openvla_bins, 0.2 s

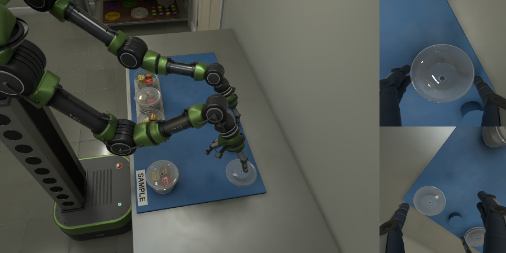R 135 118 983, -2 62 78, -83 -44 33, 126, tips 0 -75 145, 12 74 147, -12 74 146. L 157 -40 1244, -2 63 78, 87 40 -30, 119, tips 0 69 146, 12 -68 147, -12 -68 147. Base. Camera 985, 2 -62 -78

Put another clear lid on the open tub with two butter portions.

128 128 128 128 128 128 255 128 128 128 128 128 128 128 128 128 128 128 128 128 128 128 205 128 122 130 128 132 129 128 132 129 128 128 128
